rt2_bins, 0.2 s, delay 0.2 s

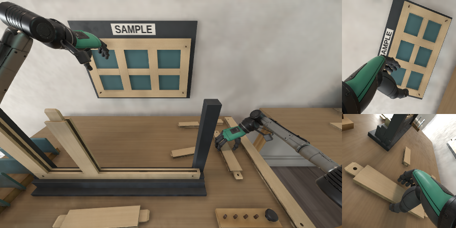R 581 -303 773, 0 1 -100, -1 100 1, 70, tips 15 4 125, 21 89 126, 4 89 126, -13 88 121, -27 89 109. L 673 296 1194, 62 31 -72, -75 51 -42, 66, tips 15 -6 124, 21 -88 126, 4 -87 126, -12 -88 122, -28 -89 109. Base. Head 0 24. Camera 169 0 1273, 83 0 -56, 0 -100 0

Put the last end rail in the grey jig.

0 128 128 127 128 128 128 105 128 131 128 128 125 128 128 125 128 128 125 128 127 125 128 128 128 128 128 128 128 78 128 128 128 128 128 128 128 128 128 128 128 128 128 128 128 128 128 128 128 128
